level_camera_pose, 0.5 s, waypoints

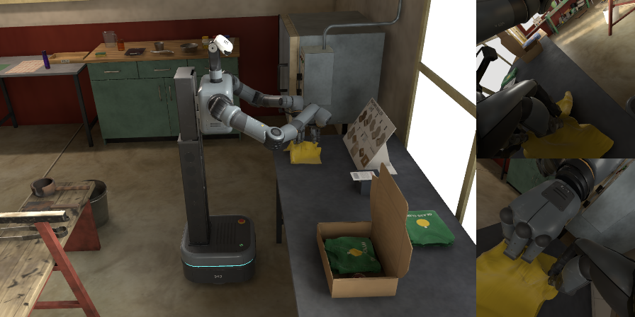R 375 1118 2204, -1 100 4, -7 -4 100, 0, tips 16 36 123, 24 48 124, 6 46 124, -13 47 121. L 277 1121 2200, 0 100 -1, -8 1 100, 0, tips 15 -34 123, 24 -49 125, 6 -50 125, -13 -46 120. Base. Camera 1210, -2 48 87, 100 4 0
R594780801499600504493496600000t500500500i500500500m500500500r500500500 L569780800500600499492501600000t500500500i500500500m500500500r500500500 B500500500

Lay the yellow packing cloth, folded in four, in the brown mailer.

R594785801500600503492497600000t505532485i498481491m500492495r499500500 L569785800500600499492501600000t505466484i498520490m500510494r500503499
